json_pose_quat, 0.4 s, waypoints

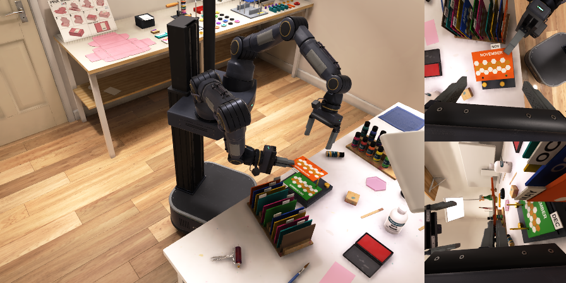R 464 -237 888, 93 34 -13, -8 -16 -98, 3. L 536 -174 997, -7 -33 -94, -80 59 -14, 110. Base. Camera 623 -1262 1826, -35 69 -64, 89 45 0
{"right": {"position": [0.464, -0.237, 0.888], "rotation": [0.517, -0.642, 0.391, -0.410], "gripper": 0.003}, "left": {"position": [0.536, -0.174, 0.997], "rotation": [0.108, 0.435, -0.884, 0.135], "gripper": 0.110}, "base": [0.000, 0.000, 0.000]}

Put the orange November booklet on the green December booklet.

{"right": {"position": [0.464, -0.239, 0.858], "rotation": [0.515, -0.640, 0.395, -0.412], "gripper": 0.000}, "left": {"rotation": [0.107, 0.435, -0.884, 0.135]}}
